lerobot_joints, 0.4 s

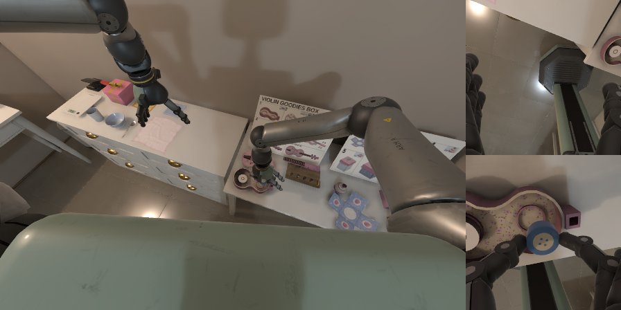R joints 79 17 -118 98 -72 -13 -82, 413 -128 77, -5 -19 -98, -27 -94 20, 32, tips 0 -26 144, 23 88 140, 0 23 146, -23 87 141. L joints 130 44 -126 113 -74 23 -117, 494 265 393, 0 0 -100, 0 -100 0, 126, tips 0 76 145, 23 -74 147, 0 -74 147, -23 -74 147. Torso joints 867. Base. Camera 124 6 798, 51 3 -86, 6 -100 0
{"right_j1.pos": 79.1, "right_j2.pos": 17.3, "right_j3.pos": -118.0, "right_j4.pos": 97.6, "right_j5.pos": -71.9, "right_j6.pos": -13.3, "right_j7.pos": -82.3, "right_grip.pos": 25, "right_thumb_x.pos": 0.0, "right_thumb_y.pos": -26.2, "right_thumb_z.pos": 144.5, "right_index_x.pos": 23.0, "right_index_y.pos": 87.7, "right_index_z.pos": 140.4, "right_middle_x.pos": 0.0, "right_middle_y.pos": 23.4, "right_middle_z.pos": 146.2, "right_ring_x.pos": -23.0, "right_ring_y.pos": 86.7, "right_ring_z.pos": 140.8, "left_j1.pos": 130.2, "left_j2.pos": 44.4, "left_j3.pos": -126.1, "left_j4.pos": 112.6, "left_j5.pos": -73.8, "left_j6.pos": 23.0, "left_j7.pos": -117.4, "left_grip.pos": 100, "left_thumb_x.pos": 0.0, "left_thumb_y.pos": 75.7, "left_thumb_z.pos": 144.9, "left_index_x.pos": 23.0, "left_index_y.pos": -74.0, "left_index_z.pos": 146.6, "left_middle_x.pos": 0.0, "left_middle_y.pos": -74.0, "left_middle_z.pos": 146.6, "left_ring_x.pos": -23.0, "left_ring_y.pos": -74.0, "left_ring_z.pos": 146.6, "t1.pos": 867.1, "forward.pos": 0.0, "left.pos": 0.0, "turn_left.pos": 0.0}

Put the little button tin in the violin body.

{"right_j1.pos": 79.0, "right_j2.pos": 15.6, "right_j3.pos": -117.7, "right_j4.pos": 96.2, "right_j5.pos": -72.1, "right_j6.pos": -12.7, "right_j7.pos": -83.5, "right_grip.pos": 14, "right_thumb_x.pos": 0.0, "right_thumb_y.pos": -22.8, "right_thumb_z.pos": 143.8, "right_index_x.pos": 23.0, "right_index_y.pos": 87.6, "right_index_z.pos": 140.4, "right_middle_x.pos": 0.0, "right_middle_y.pos": 17.7, "right_middle_z.pos": 144.7, "right_ring_x.pos": -23.0, "right_ring_y.pos": 86.6, "right_ring_z.pos": 140.9, "left_j1.pos": 130.2, "left_j2.pos": 44.4, "left_j3.pos": -126.1, "left_j4.pos": 112.6, "left_j5.pos": -73.8, "left_j6.pos": 23.1, "left_j7.pos": -117.5, "left_grip.pos": 100, "left_thumb_x.pos": 0.0, "left_thumb_y.pos": 75.7, "left_thumb_z.pos": 144.9, "left_index_x.pos": 23.0, "left_index_y.pos": -74.0, "left_index_z.pos": 146.6, "left_middle_x.pos": 0.0, "left_middle_y.pos": -74.0, "left_middle_z.pos": 146.6, "left_ring_x.pos": -23.0, "left_ring_y.pos": -74.0, "left_ring_z.pos": 146.6, "t1.pos": 866.9, "forward.pos": 0.0, "left.pos": 0.0, "turn_left.pos": 0.0}
